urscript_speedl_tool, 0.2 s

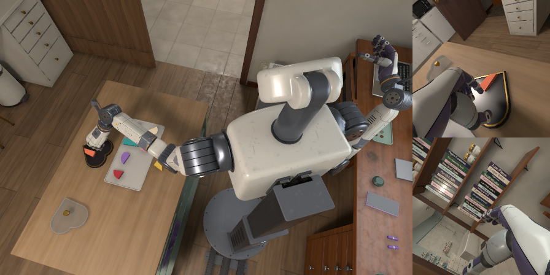R 611 696 724, -69 -9 72, 73 -3 69, 96, tips 15 -12 123, 21 106 124, 4 106 125, -13 107 122, -28 104 102. L -492 1106 521, -10 99 9, 73 1 69, 22, tips 15 -21 124, 15 -73 125, 7 -44 74, -10 -40 66, -21 -39 59. Base. Camera 1164, 1 90 45, 100 -1 0

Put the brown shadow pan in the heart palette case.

speedl(in_tool([0.000, 0.000, 0.000, 0.00, 0.00, 0.00]), a=5) # right
rq_move(0) # right
set_thumb([0.000, 0.000, 0.000]) # right
set_index([0.000, 0.000, 0.000]) # right
set_middle([0.000, 0.000, 0.000]) # right
set_ring([0.000, 0.000, 0.000]) # right
set_little([0.000, 0.000, 0.000]) # right
speedl(in_tool([-0.026, 0.149, -0.003, -0.19, 0.36, 0.99]), a=5) # left
rq_move(196) # left
set_thumb([0.000, 0.000, 0.000]) # left
set_index([0.000, 0.000, 0.000]) # left
set_middle([0.000, 0.000, 0.000]) # left
set_ring([0.000, 0.000, 0.000]) # left
set_little([0.000, 0.000, 0.000]) # left
set_base([0.000, 0.000, 0.00])
